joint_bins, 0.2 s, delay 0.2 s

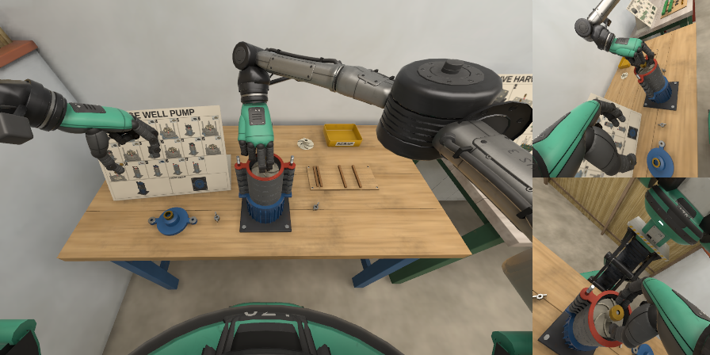R joints 91 1 -96 51 118 -110 -133, 451 7 254, 1 0 -100, -100 -10 -1, 34, tips 15 22 124, 24 72 125, 7 71 125, -10 40 63, -22 40 57. L joints 98 93 -91 127 100 -57 -12, 389 272 319, -1 0 -100, -71 70 0, 56, tips 15 -11 124, 24 -82 125, 6 -82 126, -10 -40 66, -21 -39 59. Torso joints 331. Base. Head 0 49. Camera 97 2 622, 62 0 -78, 0 -100 0

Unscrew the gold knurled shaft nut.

127 164 129 175 126 188 210 90 128 128 128 128 128 128 128 128 128 128 128 129 128 128 128 127 129 127 128 128 129 127 152 128 128 128 128 128 128 128 128 128 128 128 128 128 128 128 129 128 128 128 128 128
